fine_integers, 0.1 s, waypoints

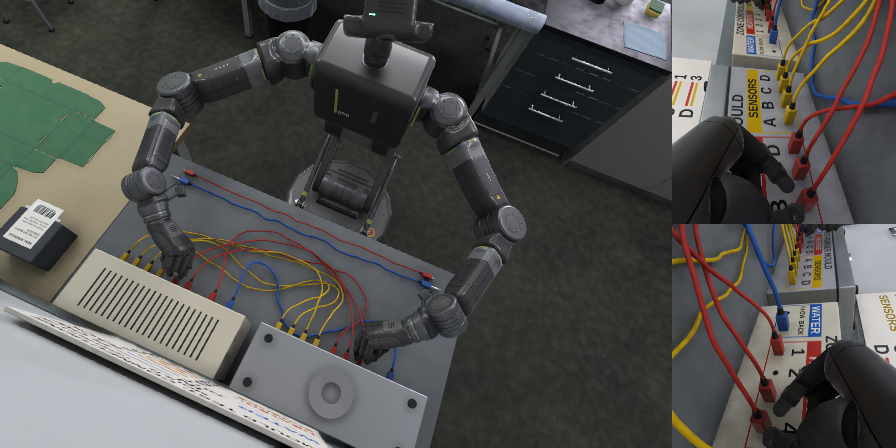R 703 -232 72, 71 8 -70, 4 99 16, 3, tips 16 34 124, 16 60 125, 7 45 63, -10 43 56, -22 42 51. L 697 262 73, 69 -6 -72, -8 98 -16, 3, tips 15 -35 124, 16 -60 126, 7 -45 63, -10 -43 56, -23 -42 51. Base. Camera 819 133 951, -42 -6 -90, -39 91 12
70312,-23183,7164,1302,23484,1704,329,1573,3435,12391,1619,6004,12545,684,4524,6262,-986,4276,5643,-2175,4184,5107,69737,26178,7335,-1752,23732,-1497,306,1514,-3451,12361,1552,-6015,12570,667,-4498,6300,-1036,-4313,5639,-2262,-4177,5132,0,0,0

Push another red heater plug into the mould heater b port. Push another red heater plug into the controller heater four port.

68470,-23961,9164,2667,23146,921,790,1573,3035,12391,1619,6304,12545,684,4524,6462,-986,4176,6043,-2175,4184,5307,67506,26321,9335,-3062,23632,-839,711,1514,-3151,12361,1461,-6235,12510,667,-4498,6500,-1036,-4313,5939,-2162,-4077,5432,7,0,-4
